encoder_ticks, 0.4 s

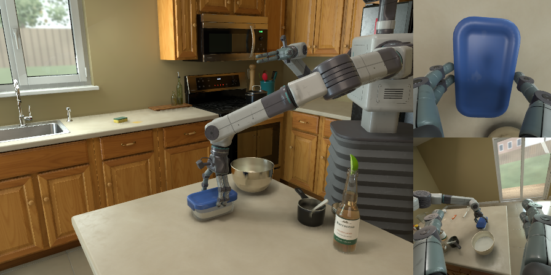R joints 33 52 -22 132 -97 37 -87, 423 -37 517, 50 86 -8, 85 -50 -17, 126, tips 0 -75 146, 12 74 147, -12 74 147. L joints 86 52 -116 61 -85 56 -37, 596 461 68, 13 9 -99, 67 -74 2, 98, tips 0 62 145, 12 -54 147, -12 -54 147. Torso joints 448. Camera 394 1434 553, 21 -94 -27, -98 -22 -2
2423,2644,1797,3549,944,2467,1063,126,0,-75,146,12,74,147,-12,74,147,3023,2645,724,2748,1084,2683,1626,98,0,62,145,12,-54,147,-12,-54,147,448

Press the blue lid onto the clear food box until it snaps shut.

2422,2645,1798,3550,944,2467,1063,126,0,-75,146,12,74,147,-12,74,147,3065,2676,727,2800,1066,2718,1645,115,0,67,146,12,-65,147,-12,-65,147,448
